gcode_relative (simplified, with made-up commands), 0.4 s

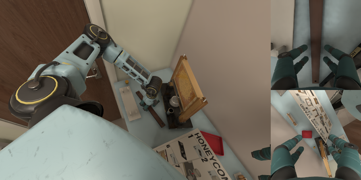R 262 -170 1290, 0 0 -100, -44 90 0, 68, tips 18 -42 131, 19 42 131, -19 42 131, -19 -43 131. L 388 171 886, 0 0 -100, 95 -30 0, 42, tips 19 29 131, 19 -29 131, -19 -28 131, -19 29 131. Base. Camera 107 45 1518, 42 36 -84, 65 -76 0

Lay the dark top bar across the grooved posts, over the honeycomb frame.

T1 G91 G1 X0.0 Y0.0 Z0.0 A0.0 B0.0 C0.0 S68.9
T2 G91 G1 X0.3 Y-1.3 Z-6.6 A0.0 B0.0 C0.0 S42.1
